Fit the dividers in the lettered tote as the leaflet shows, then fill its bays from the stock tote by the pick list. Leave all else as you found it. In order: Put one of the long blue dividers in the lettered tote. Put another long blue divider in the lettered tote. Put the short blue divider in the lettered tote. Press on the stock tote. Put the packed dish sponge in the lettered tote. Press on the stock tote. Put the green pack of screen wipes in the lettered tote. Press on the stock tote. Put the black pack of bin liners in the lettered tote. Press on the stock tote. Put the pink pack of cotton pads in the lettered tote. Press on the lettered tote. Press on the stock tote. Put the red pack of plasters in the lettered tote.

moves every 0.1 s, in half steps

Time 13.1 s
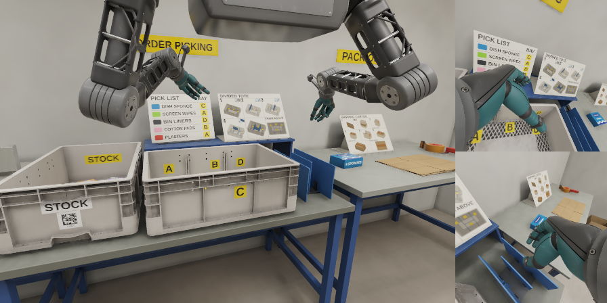C515 R607533532466590526577511563030t515524624i524569625m506570625r490540566e621498414 L476502509575559530541495409096t515512623i521394624m504394625r487393622e437507387

R483530511470446493500e527494555
R489520509475450494500e524492549
R492514506480456497500e520494542
R494506506486466500500e516494532
R496502504492476500500e510496524
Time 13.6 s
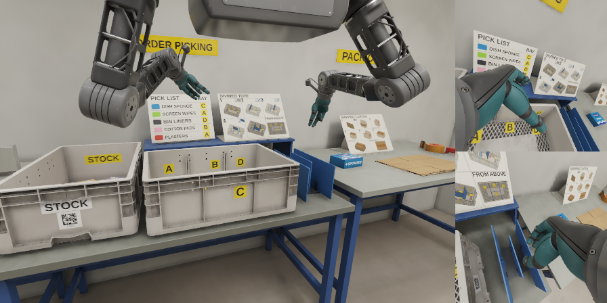C515 R603539533465594494547523585030t515524624i524569625m506570625r490540566e627496426 L476502509575559530541495409096t515512623i521394624m504394625r487393622e437507387

R499500501496486499500
hold
hold
hold
R500500500500500500500
R499504499497496500500
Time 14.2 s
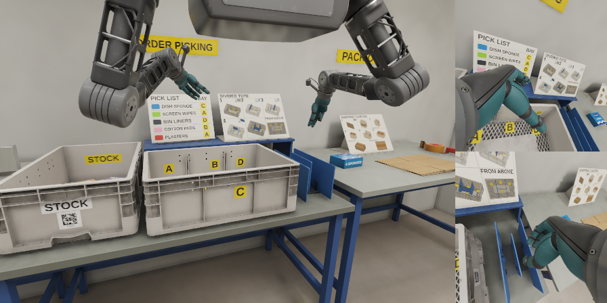C515 R603539533467593488540525588030t515524624i524569625m506570625r490540566e628496428 L476502509575559530541495409096t515512623i521394624m504394625r487393622e437507387

R496508499496490499500e497502506
R494512500497484497500e493504507
R492518497494480497500e494506508
R492524494493474496500e494506511
R489526494493468496500e493506516
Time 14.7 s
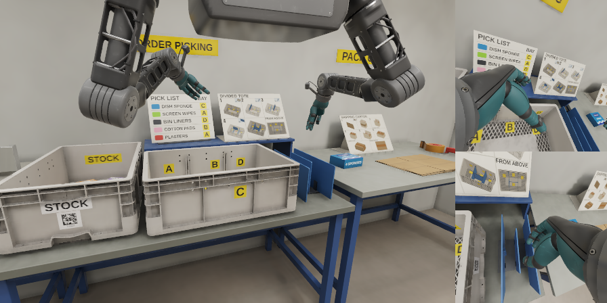C515 R602544532472594478524529593030t515524624i524569625m506570625r490540566e627496430 L476502509575559530541495409096t515512623i521394624m504394625r487393622e437507387

R486528494493462496500e492506517
R484530493493456496500e492506520
R483532492493452499500e489506523
R482534493493448499500e489506525
R480534494496444499500e489506528
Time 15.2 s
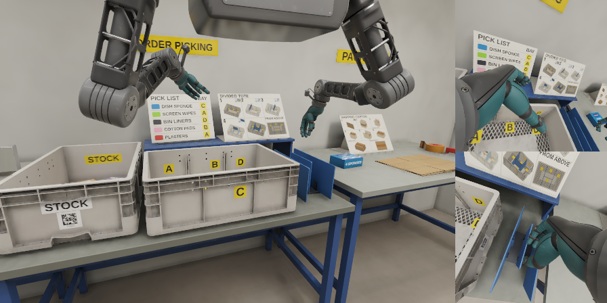C515 R597552530487592464484534593030t515524624i524569625m506570625r490540566e624498436 L476502509575559530541495409096t515512623i521394624m504394625r487393622e437507387

R482532496497440500500e489506528
R480532494497438503500e487506530
R480530497500436506500e486506531
R479530499503434506500e486504531
R479528499506434508500e486502531
